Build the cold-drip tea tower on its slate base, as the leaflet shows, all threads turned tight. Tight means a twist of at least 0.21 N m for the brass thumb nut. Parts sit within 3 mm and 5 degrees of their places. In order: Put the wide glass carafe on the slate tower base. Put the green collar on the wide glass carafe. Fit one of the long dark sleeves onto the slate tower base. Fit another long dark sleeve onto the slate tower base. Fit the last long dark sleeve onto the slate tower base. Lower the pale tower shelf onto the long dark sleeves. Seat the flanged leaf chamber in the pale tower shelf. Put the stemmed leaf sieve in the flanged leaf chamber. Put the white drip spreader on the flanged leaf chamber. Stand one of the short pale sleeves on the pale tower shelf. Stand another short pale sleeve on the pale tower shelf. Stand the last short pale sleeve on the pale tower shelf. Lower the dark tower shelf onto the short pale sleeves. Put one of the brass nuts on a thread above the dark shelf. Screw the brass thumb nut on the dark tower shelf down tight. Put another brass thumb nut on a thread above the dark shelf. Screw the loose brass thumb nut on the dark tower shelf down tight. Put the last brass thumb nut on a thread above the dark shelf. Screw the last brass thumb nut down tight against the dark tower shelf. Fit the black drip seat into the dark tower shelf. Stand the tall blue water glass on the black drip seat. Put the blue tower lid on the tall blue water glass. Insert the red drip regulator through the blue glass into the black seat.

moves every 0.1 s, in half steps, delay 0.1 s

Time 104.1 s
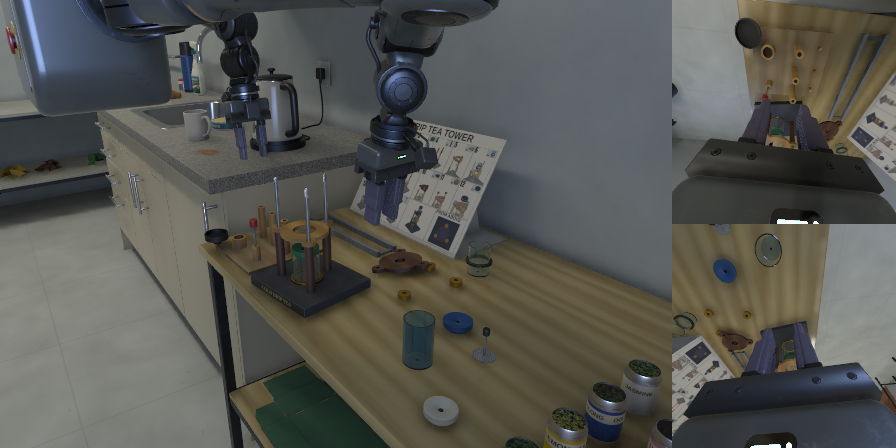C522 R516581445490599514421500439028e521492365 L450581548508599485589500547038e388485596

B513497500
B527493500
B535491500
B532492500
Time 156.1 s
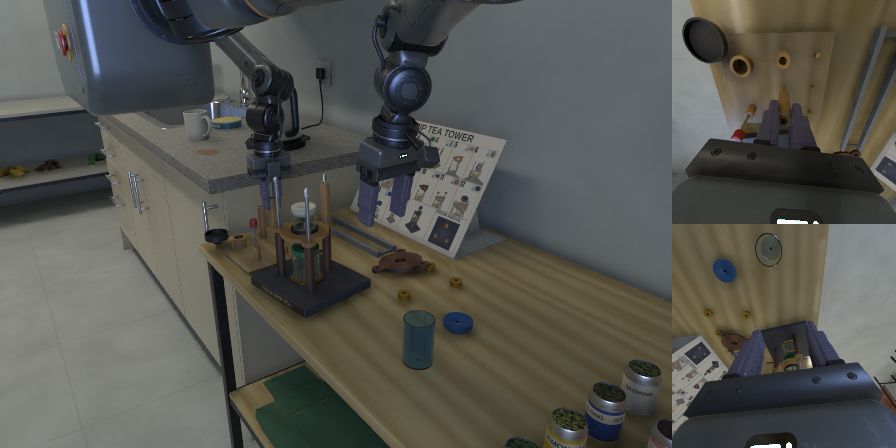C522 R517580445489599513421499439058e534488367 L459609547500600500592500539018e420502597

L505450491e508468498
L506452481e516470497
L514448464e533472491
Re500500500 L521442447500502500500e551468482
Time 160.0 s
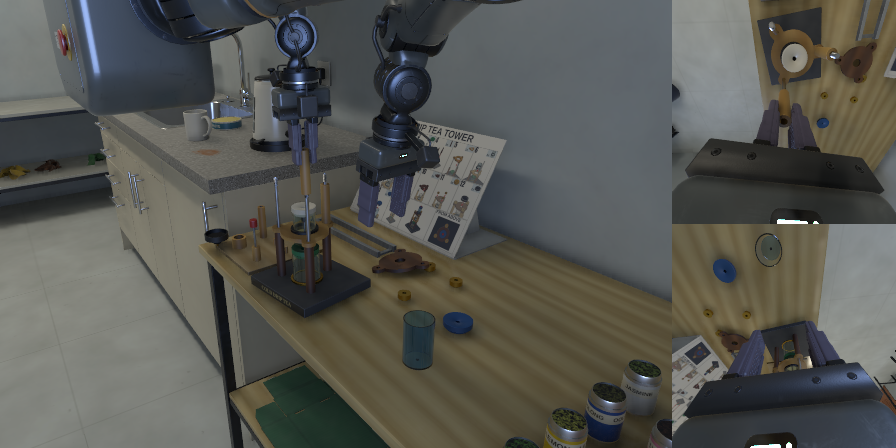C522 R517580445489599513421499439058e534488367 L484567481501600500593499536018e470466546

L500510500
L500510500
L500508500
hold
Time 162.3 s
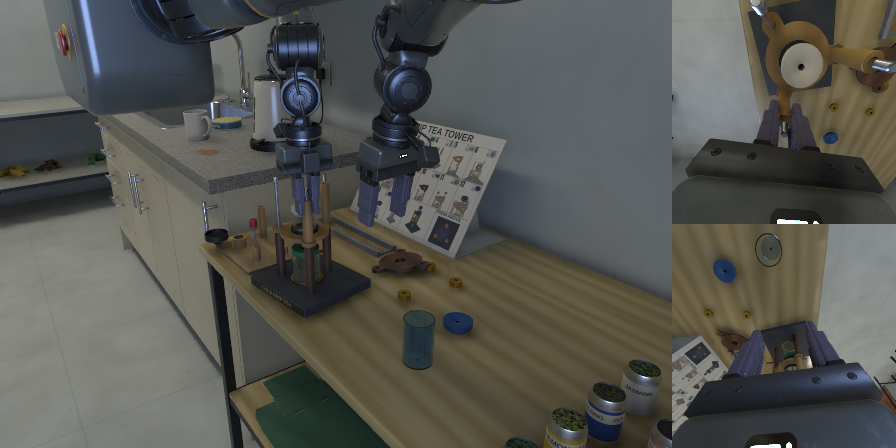C522 R517580445489599513421499439058e534488367 L484591481500600500593500536018e475481542

hold
L500486500
L500464500
L501442502
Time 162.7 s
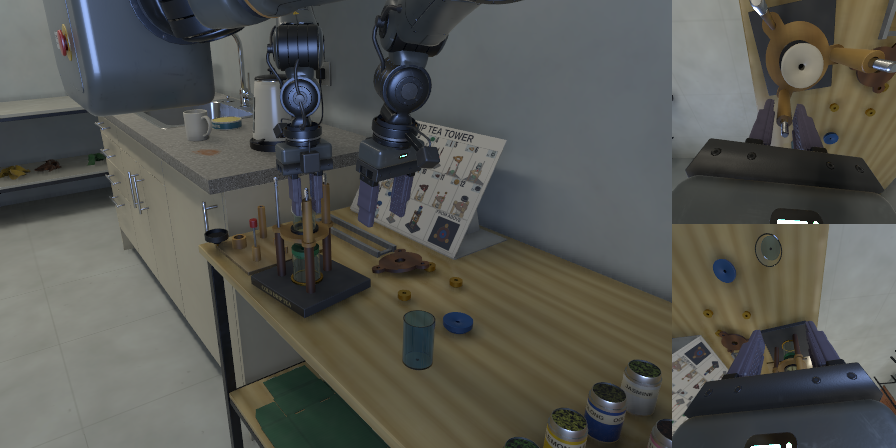C522 R517580445489599513421499439058e534488367 L484589481500600500593500536029e475479543

L500424500
L494420512500500500513e476440523
L486428531
L478454555
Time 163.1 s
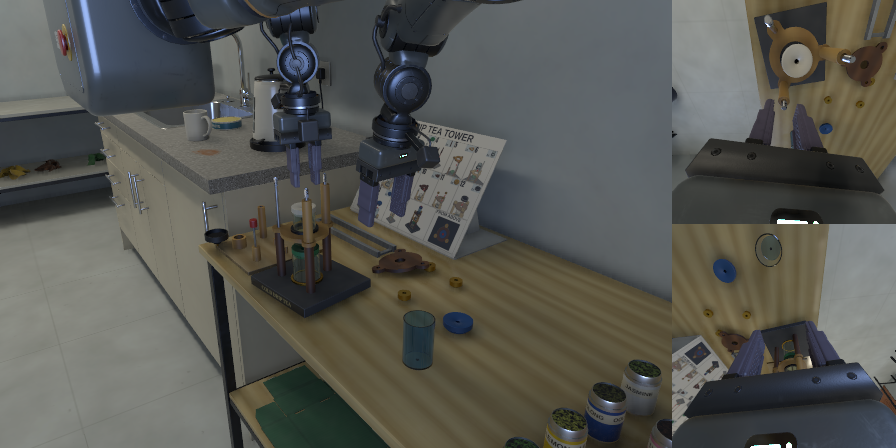C522 R517580445489599513421499439058e534488367 L484572483501600500593499536029e469467548

L468490576
L461516590
L459526593501498502500
L460528593e445510575
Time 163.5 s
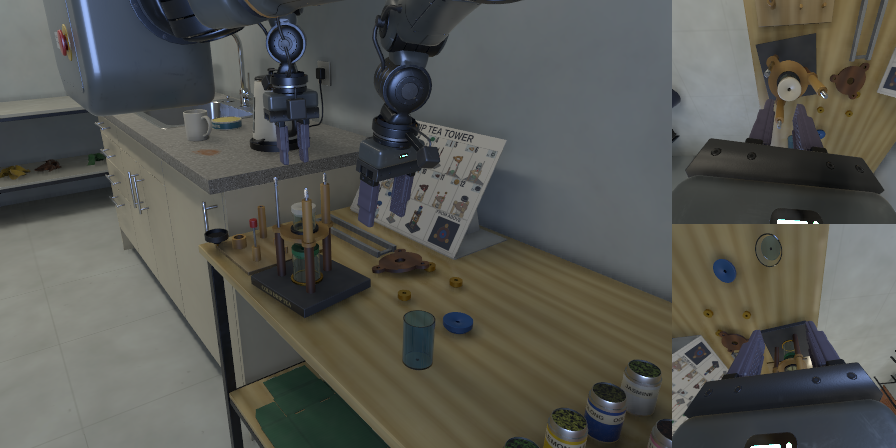C522 R517580445489599513421499439058e534488367 L476571500501600500593499536029e459468566

L461528590e438506574
L460526593e431512573
L460526593500498500500e423516571
L460528591
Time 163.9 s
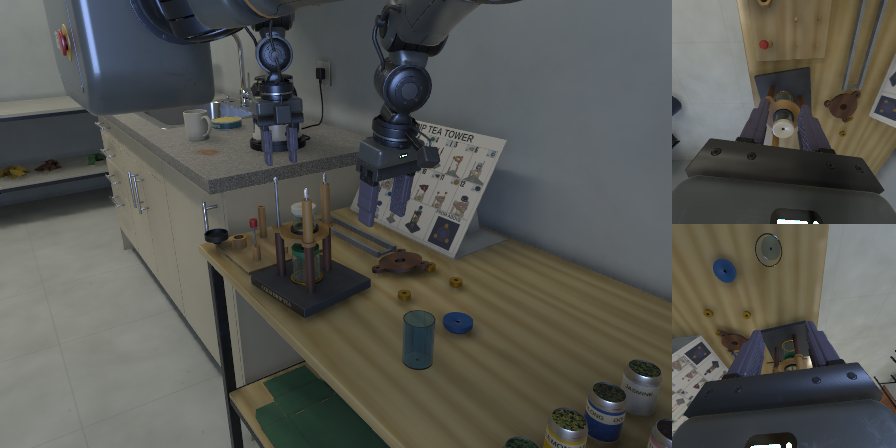C522 R517580445489598513421499439058e534488367 L467577520500600500593500537042e444470582

L460528591
L460528591e400542560
L462528592503498501500e390558558
L464536586e393562545
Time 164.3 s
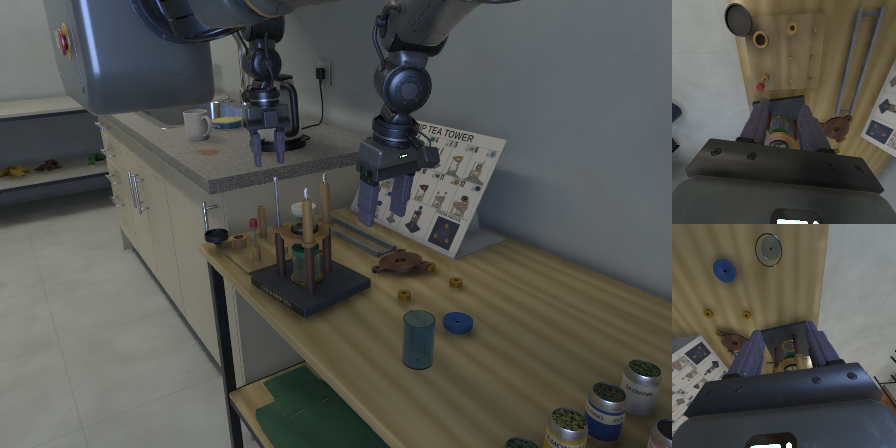C522 R517580445489599513421499439058e534488367 L459583540500600499593500537042e421479596

L466548581e404554531
L472560567e423558520
L481570547
L488572526500498500500
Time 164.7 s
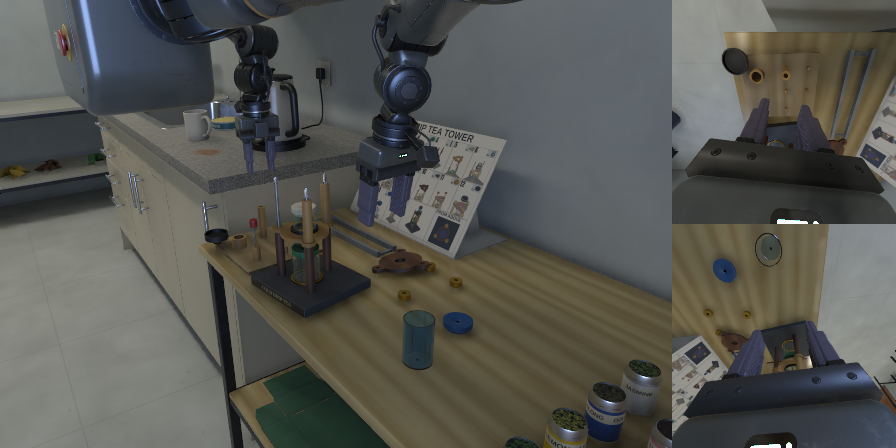C522 R517581445489599513421499439058e534488367 L452595557500600500592500538042e404492601

L494562512e494542501
L498544505e496536500
Le497518499
hold
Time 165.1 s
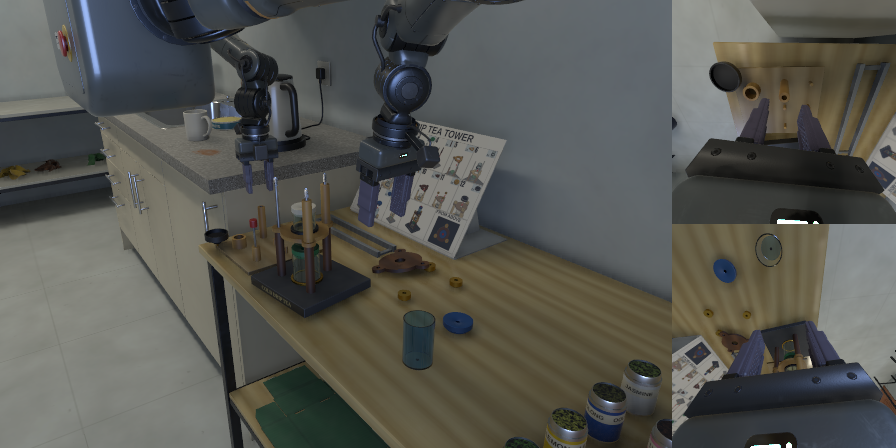C522 R517580445489599513421499439058e534488367 L450607559499600500592501539042e403499601

hold
L500500500
hold
L500500500
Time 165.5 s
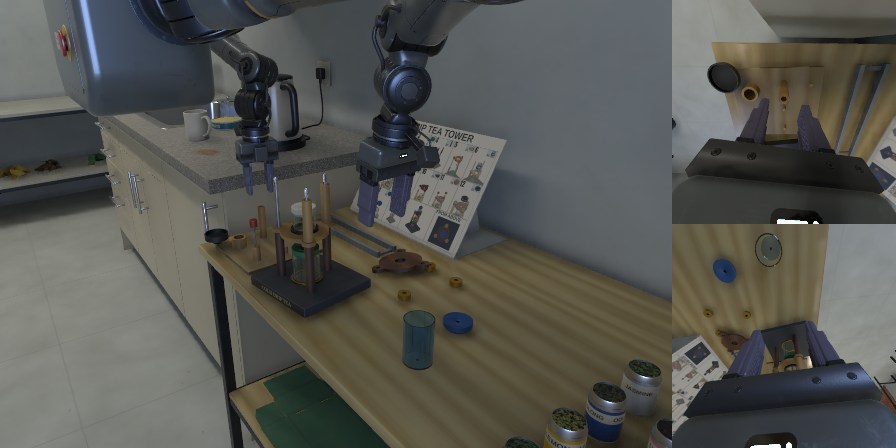C522 R517580445489599513421499439058e534488367 L450607559500600500592500539042e403499601

hold
hold
L500522500
L499542498
L499550498
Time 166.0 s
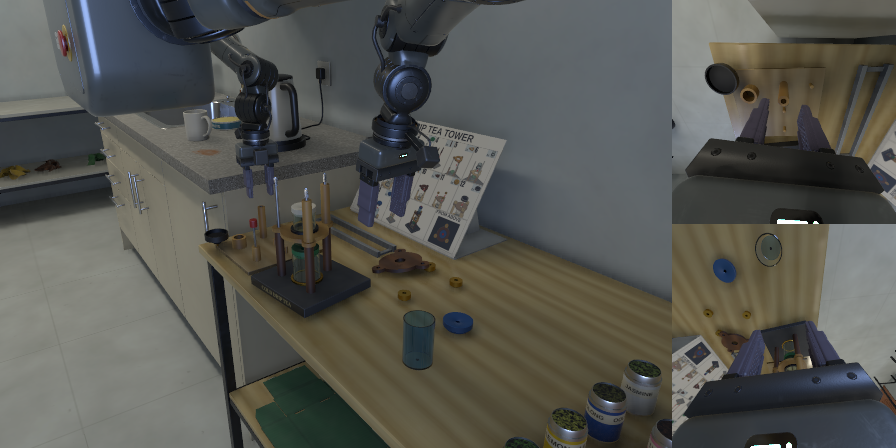C522 R517580445489599513421499439058e534488367 L450611559500600500592500539042e404502600

L500548500
L500546500
L500540500
L500524500
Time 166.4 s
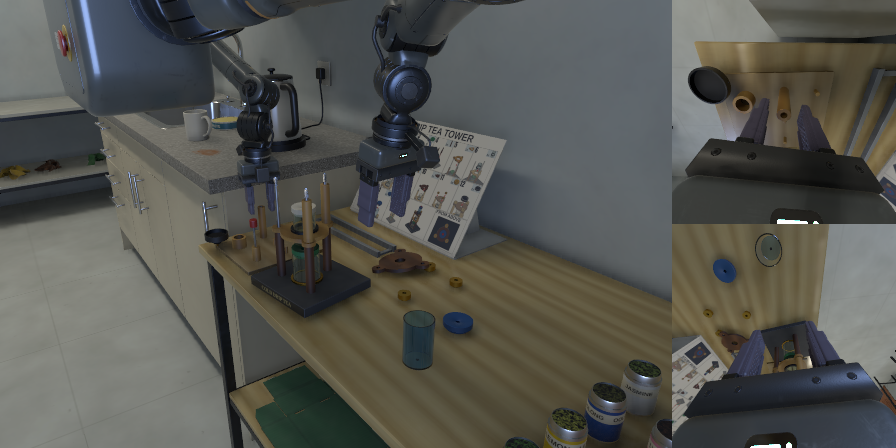C522 R517580445489599513421499439058e534488367 L450621559500600500592500539042e407507599

hold
hold
L500498500500502500470
L500500500
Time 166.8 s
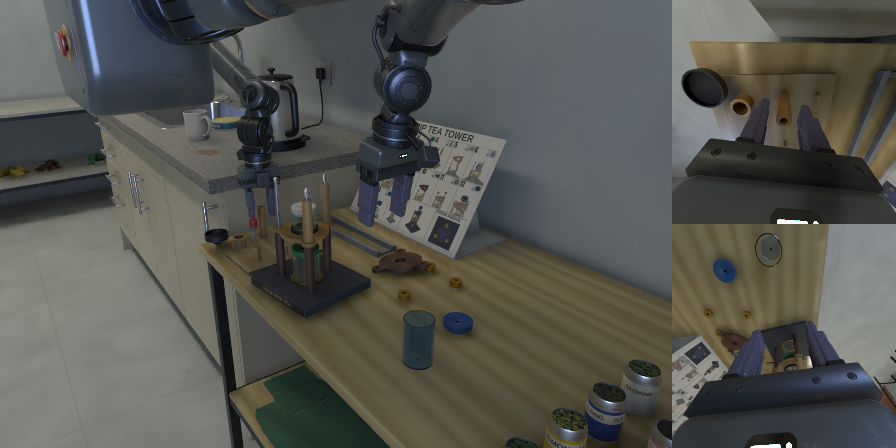C522 R517580445489599513421499439058e534488367 L450622559500600500592500538042e407508599

hold
hold
hold
hold
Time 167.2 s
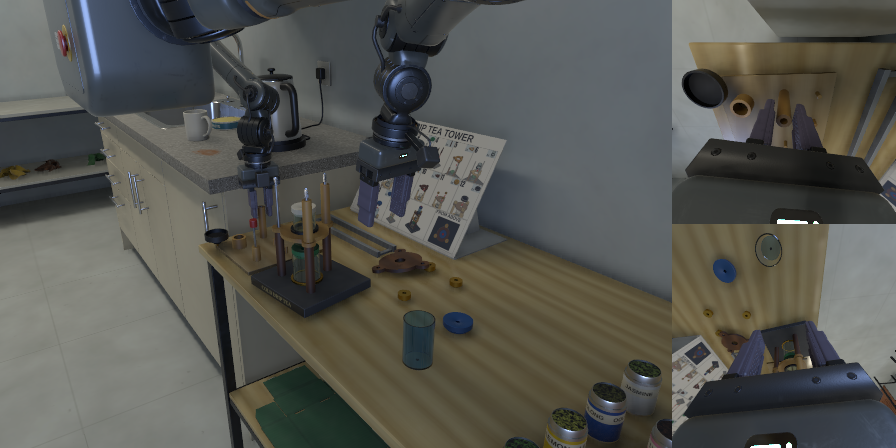C522 R517580445489599513421499439058e534488367 L450622559500600500592500538021e407508599

hold
hold
L500500500500500500492
hold
hold
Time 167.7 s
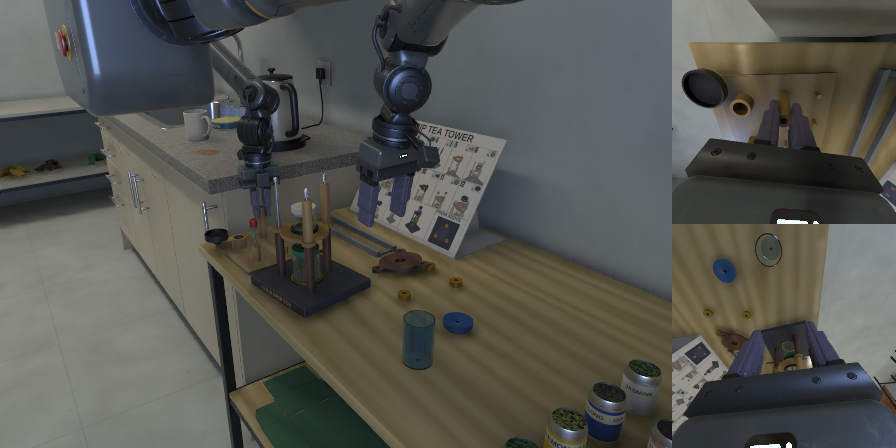C522 R517580445489599513421499439058e534488367 L450622559500600500592500538018e407508599

L500478500
L500458500
L498450501
L500448500e493468503
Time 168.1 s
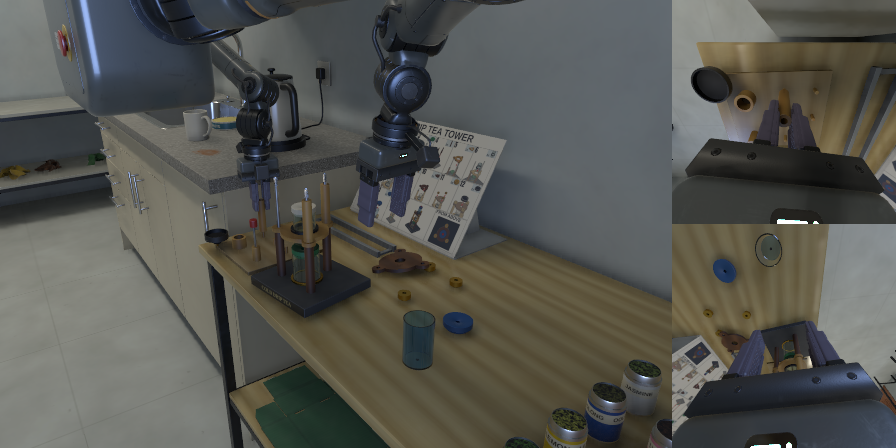C522 R517580445489599513421499439058e534488367 L450615559500600500592500538018e404504600

L506446495
L514448489
L533448473
L551446459
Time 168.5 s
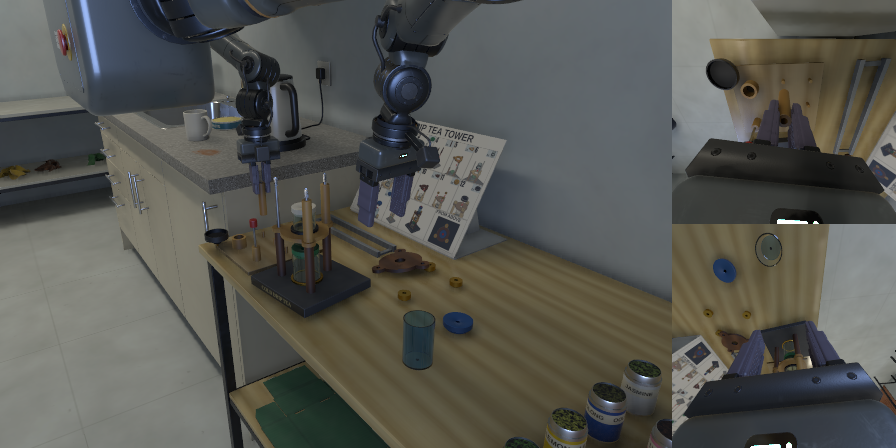C522 R517581445489599513421499439058e534488367 L452605557500600500592500538018e405499600

L565442451
L570442446e588468475
L566440439500502500500e590464470
L560438435e582460467
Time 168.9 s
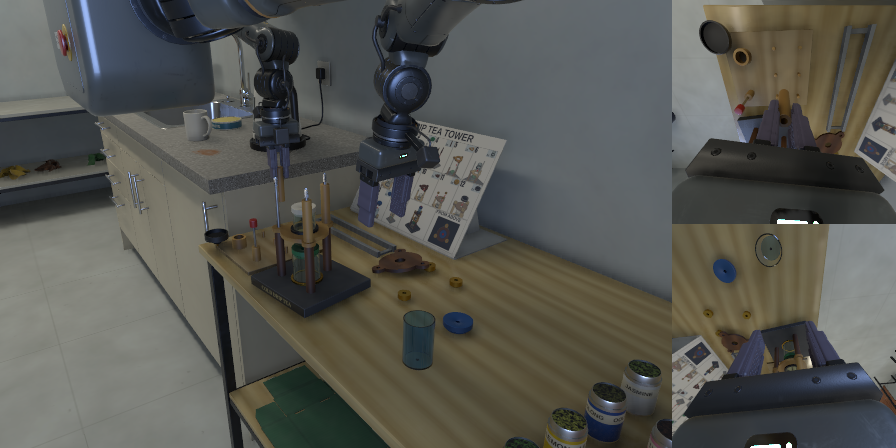C522 R517580445489599513421499439058e534488367 L468590544500600500593500538018e426491595

L546436431e579440457
L532434424e572432452
L516434419e561426448
L499436416500502500500e553434448
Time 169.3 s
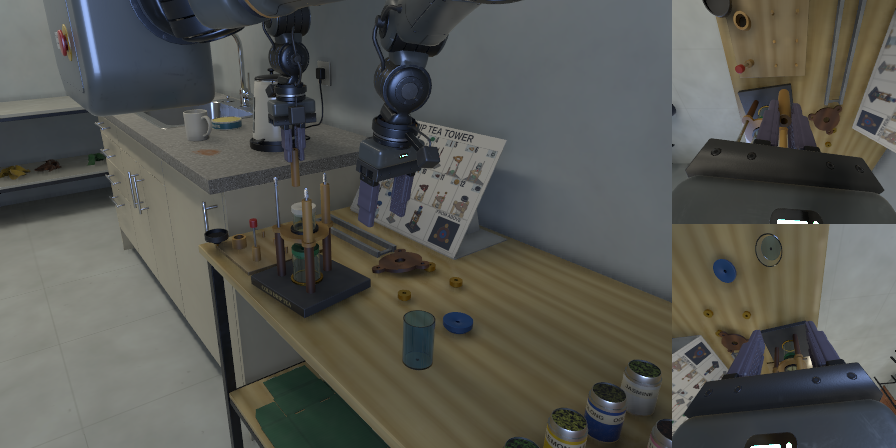C522 R517581445489599513421499439058e534488367 L476577530500600501593500537018e439481588

L484438417e544448452
L477442416e538458455
L473442417e533442444
L473448422e526432439
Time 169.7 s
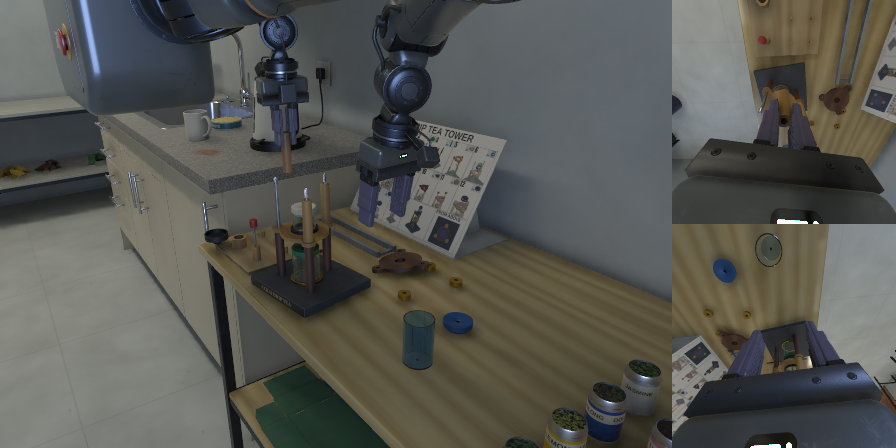C522 R517581445489599513421499439058e534488367 L471562509500600501593499537018e451465573

L477474438498502501500e524460448
L484502457
L494512478
L499512494
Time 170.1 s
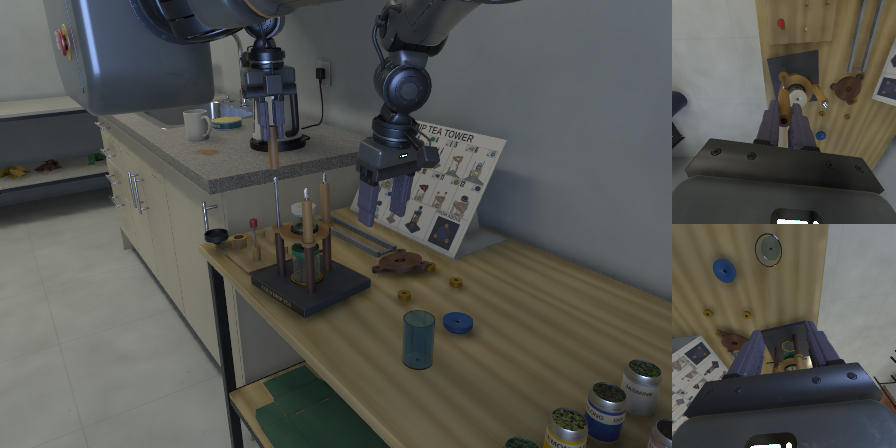C522 R517580445489599513421499439058e534488367 L468560499500600500593500536018e456460565

L500510500
L501508502
L501506502
hold
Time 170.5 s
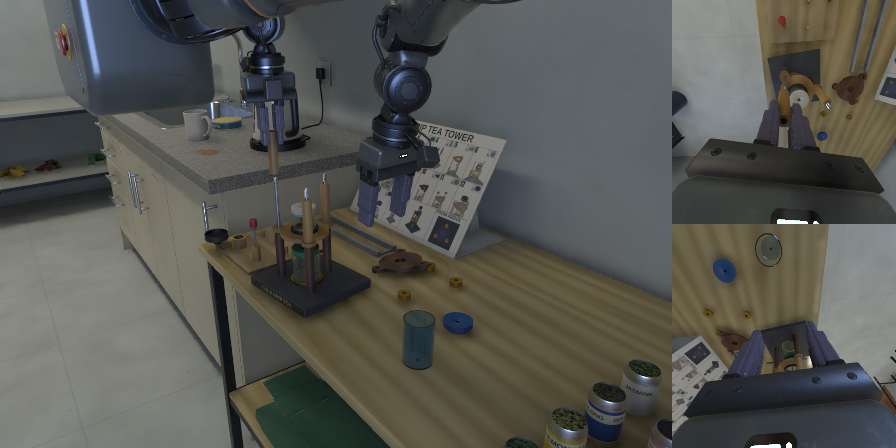C522 R517580445489599513421499439058e534488367 L468562499500600500593500536018e457462565

L500500500
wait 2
L501502502
L502506504
L502508504
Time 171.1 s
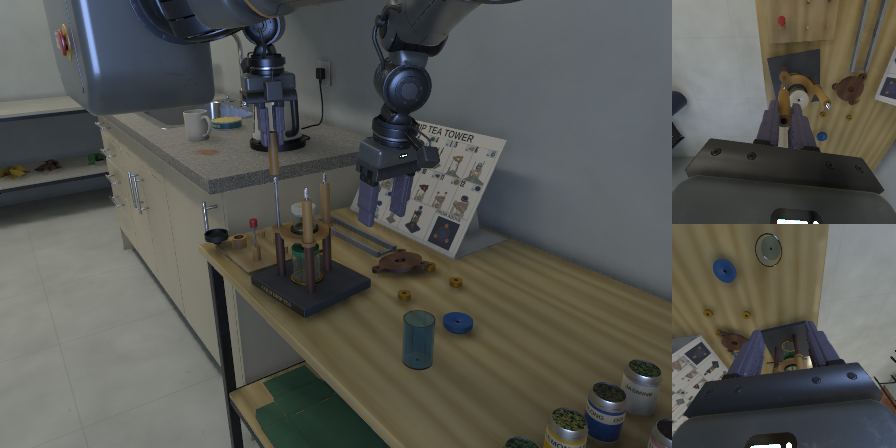C522 R517580445489599513421499439058e534488367 L468562500500600500593500536018e457462565

L501508502
L500510500
L499510498
L500510500
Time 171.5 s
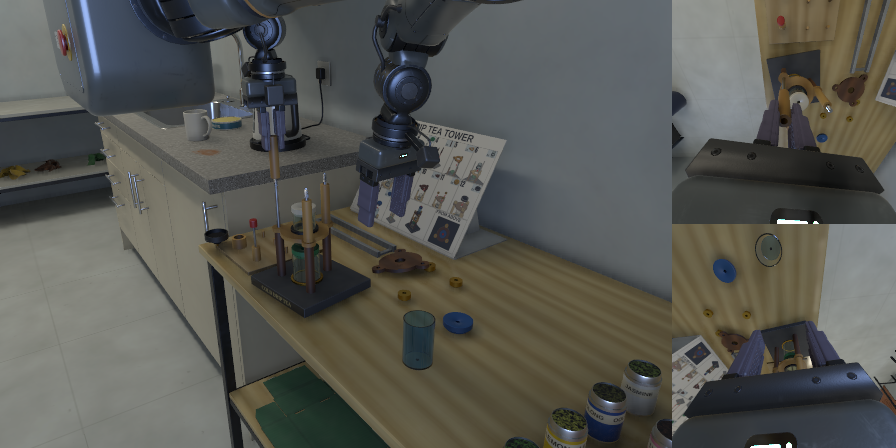C522 R517580445489599513421499439058e534488367 L468564500500600500593500536018e458464565

L500510500
L500510500
L500510500
L500510500
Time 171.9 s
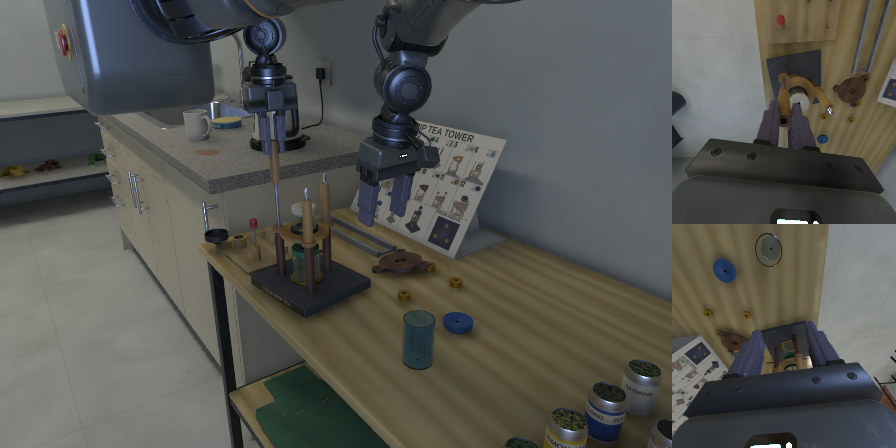C522 R517580445489599513421499439058e534488367 L468567500500600500593500536018e459465565

L500508500
L500508500
L500510500
L500508500
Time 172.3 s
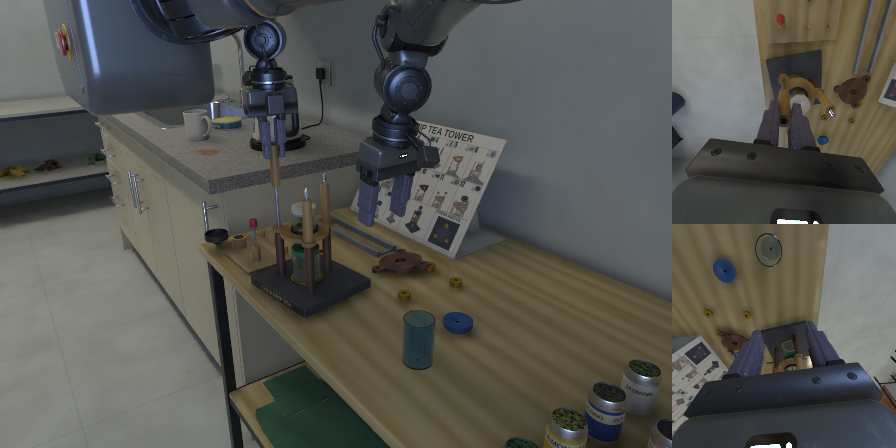C522 R517580445489599513421499439058e534488367 L468569500500600500593500536018e459467565

L500504500
hold
hold
L500520500
L500542500499500498500
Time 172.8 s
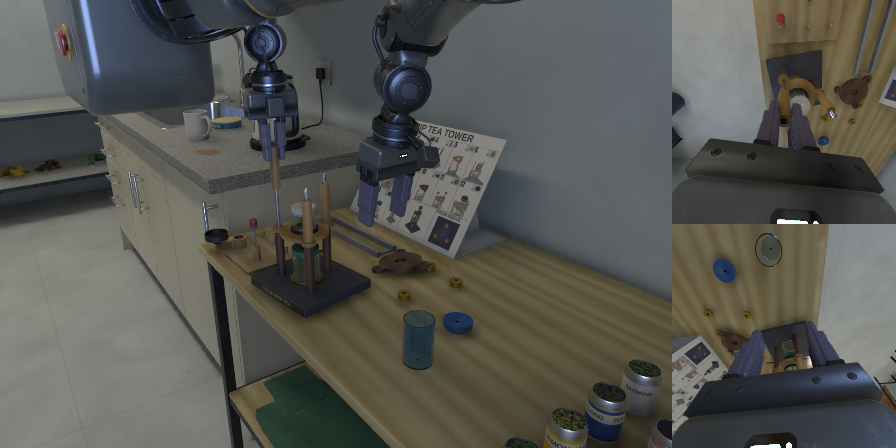C522 R517580445489599513421499439058e534488367 L468570500500600500593500536018e460469565

L500554500
L500556500e517536494
L500556500e517536489
L500554500
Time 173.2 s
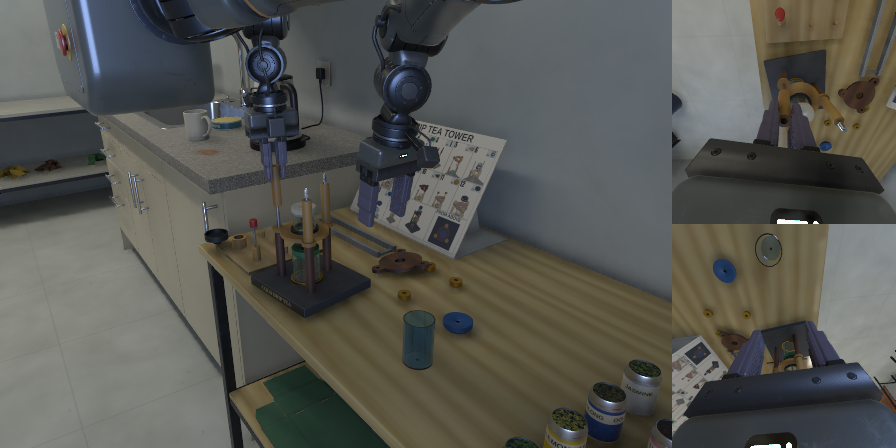C522 R517580445489599513421499439058e534488367 L468580500501600500593499536018e463475564

L500540500
L500524500
L500516500
L500512500
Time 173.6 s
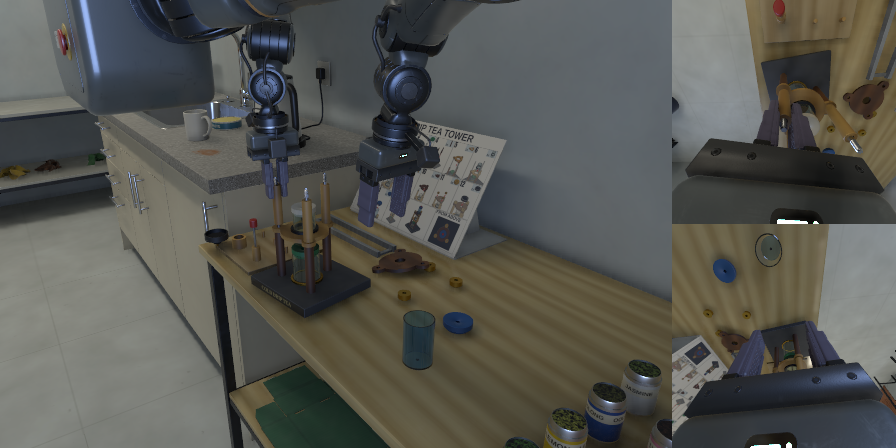C522 R517580445489599513421499439058e534488367 L468590500501600500593499536018e466483563

L500506500
hold
hold
L500500500
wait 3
L500500500500500500511
hold
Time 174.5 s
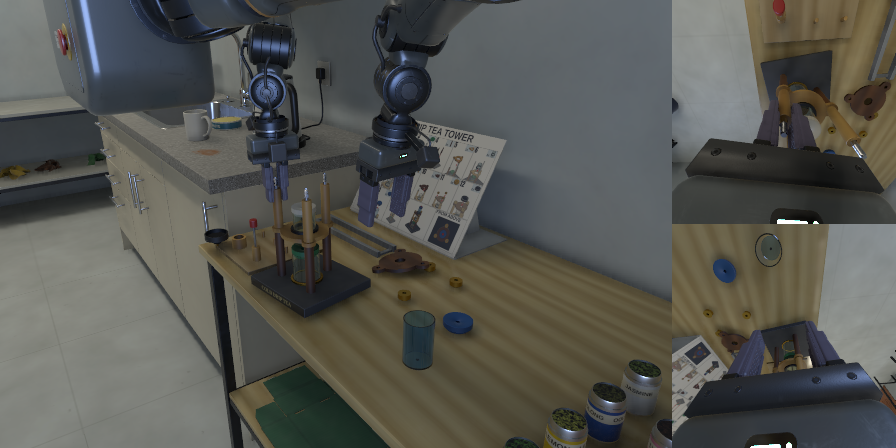C522 R517580445489599513421499439058e534488367 L468591500501600500593499536018e466483563

hold
hold
R503506507499498498486 L500492500
R512518525498496496500 L500472500
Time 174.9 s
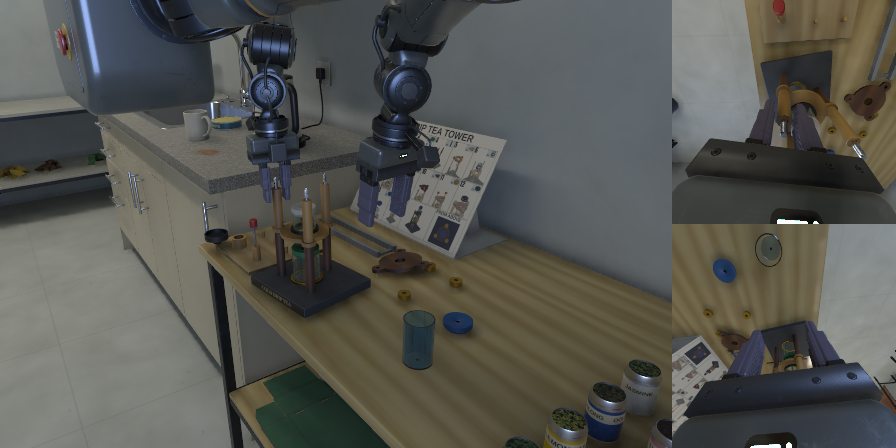C522 R517581445489599513421500438058e534488368 L468590500501600500593499536029e465483563

R521532548496494495500 L501450502
R530544567494492492500 L501432502
R536552578494490492500 L502424508
R535554581494490492500e535512623 L506426522e461440525
